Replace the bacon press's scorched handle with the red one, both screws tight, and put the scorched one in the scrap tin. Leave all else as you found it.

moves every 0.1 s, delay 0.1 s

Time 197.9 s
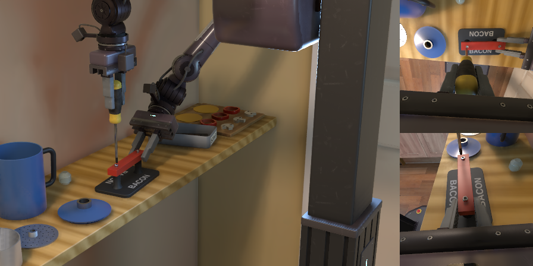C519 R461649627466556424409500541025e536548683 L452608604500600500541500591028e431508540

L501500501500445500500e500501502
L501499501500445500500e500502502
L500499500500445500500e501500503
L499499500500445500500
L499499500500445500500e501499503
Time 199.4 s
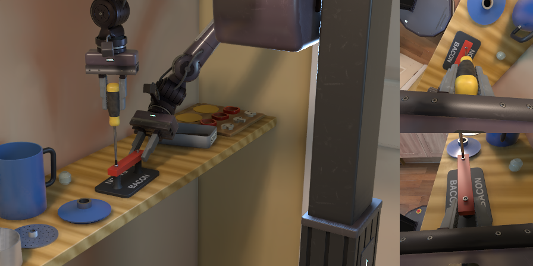C519 R461649627466556424409500541025e536548683 L451610605500600500401500515028e431510541

L503502498500556500500
L503502497500556500500
L503502497500556500500
L502502497500556499500
L502502496500556499500e504486505
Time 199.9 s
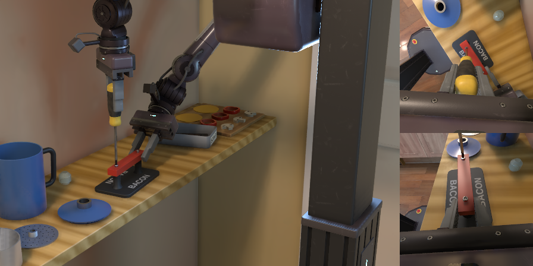C519 R461649627466556424409500541025e536548683 L452610605499600500464500593028e433504543

L502502496500556499500e505484506
L502502496499556500500e506487509
L502502496499556500500e506487508
L501501495499556499500e507486508
L501501495499556499500e506489507
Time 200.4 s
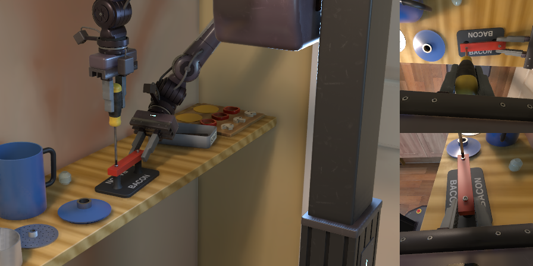C519 R461649627466556424409500541025e536548682 L452610604499600501563500578028e436496546

L500501495499556500500e503497504
L500501495499556500500e500502501
L499501496499556500500e501501503
L499501496498555500500e500503503
L499501497498555500500e501503505
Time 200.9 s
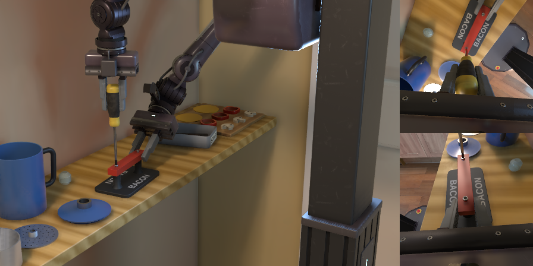C519 R461649627466556424409500541025e536548682 L451610604500600502599500484028e437492547

L499501497498555500500e501502504
L499501497499556500500e501502504
L499501498499556501500e502501506
L499501498499556501500
L499501499499552501500
